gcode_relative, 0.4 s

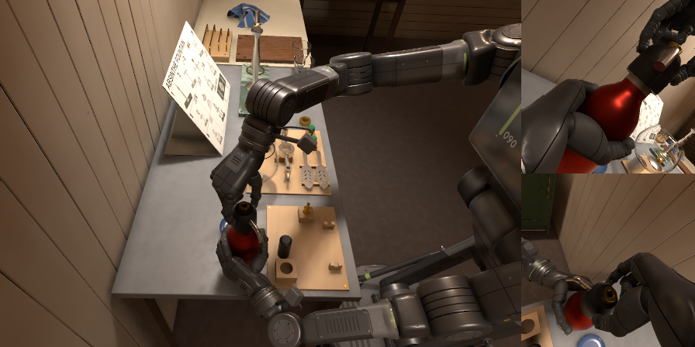R 584 19 230, -8 8 -99, 76 65 -1, 29, tips 15 15 124, 16 73 126, 7 45 62, -10 43 56, -22 42 51. L 579 -2 114, -9 -100 -1, -97 9 -22, 54, tips 30 -11 122, 22 -85 124, 4 -75 128, -12 -78 122, -27 -89 109. Base. Camera 590 401 762, -7 -67 -74, -100 5 4

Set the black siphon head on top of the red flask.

T1 G91 G1 X-1.6 Y-2.9 Z-0.3 A0.2 B-0.2 C-39.5 S14.4
T2 G91 G1 X0.0 Y0.0 Z0.0 A0.0 B0.0 C0.0 S38.9
